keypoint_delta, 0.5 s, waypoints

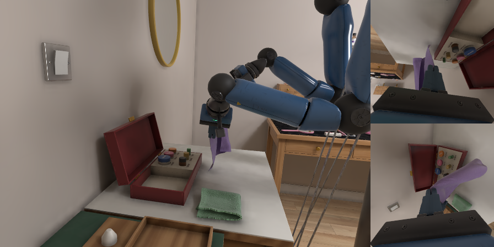R 155 86 958, -75 65 -14, 64 76 12, 2. L 100 209 810, 0 75 66, -99 -10 11, 2. Base. Camera 404, 1 21 98, 100 -3 0

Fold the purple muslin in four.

R464542573546521436538512447 L512415524477541427468543426 B500500500
